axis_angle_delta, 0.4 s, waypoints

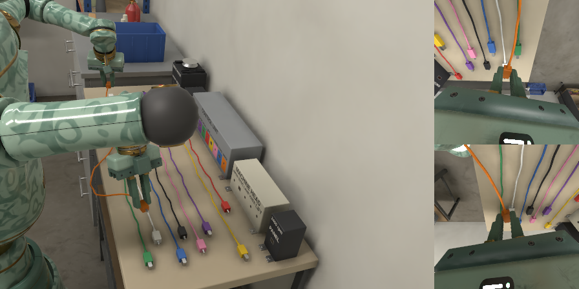R 362 -165 83, 11 -35 -93, 95 32 -1, 16. L 371 446 92, 10 30 -95, -96 29 -1, 16. Base. Camera 211 -843 705, 36 76 -54, 93 -35 12

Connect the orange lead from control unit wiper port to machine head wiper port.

right position: 6.6 -0.9 2.8; rotation: -0.01 -0.01 1.00 22.8; gripper: 0.0
left position: 6.0 -13.7 2.1; rotation: -0.01 0.01 -1.00 24.0; gripper: 0.0
base: 0.0 0.0 0.0
